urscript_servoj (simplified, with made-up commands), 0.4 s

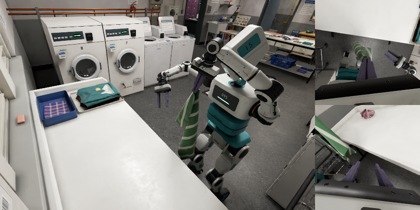R joints 102 95 -105 111 -49 59 -27, 416 -308 989, 30 69 -66, 59 -68 -45, 58. L joints 138 10 -93 62 -43 103 87, 407 -7 1294, 1 -23 -97, 41 -89 21, 3. Torso joints 355. Base. Camera 987 591 1731, -41 -71 -57, -88 46 6
right: servoj([1.7733, 1.6536, -1.8267, 1.9354, -0.8639, 1.0323, -0.4738])
right: rq_move(140)
left: servoj([2.3998, 0.1764, -1.6223, 1.0794, -0.7419, 1.8022, 1.5104])
left: rq_move(250)
set_torso([0.355])
set_base([0.000, 0.000, 0.0000])

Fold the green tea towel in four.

right: servoj([1.7732, 1.6536, -1.8270, 1.9346, -0.8630, 1.0325, -0.4750])
left: servoj([2.4336, 0.1244, -1.6808, 1.0264, -0.7162, 1.8463, 1.7294])
left: rq_move(251)
